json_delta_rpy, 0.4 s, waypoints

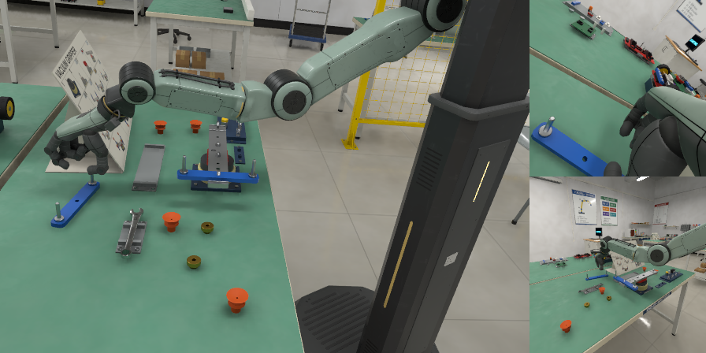R 340 769 876, 3 4 -100, 67 74 5, 26, tips 22 25 129, 22 87 130, 8 53 89, -13 49 79. Base. Camera -645 1004 1432, 69 -54 -48, -56 -82 11

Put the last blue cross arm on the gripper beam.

{"arm": {"position": {"x": -12.6, "y": 12.0, "z": -79.2}, "rotation": {"roll": -0.4, "pitch": 0.5, "yaw": 0.0}, "thumb": {"thumb_x": -0.3, "thumb_y": -0.5, "thumb_z": -0.1}, "index": {"index_x": -0.6, "index_y": 0.6, "index_z": 0.2}, "middle": {"middle_x": 0.0, "middle_y": -0.1, "middle_z": -0.4}, "ring": {"ring_x": -0.2, "ring_y": 0.0, "ring_z": -0.3}}}
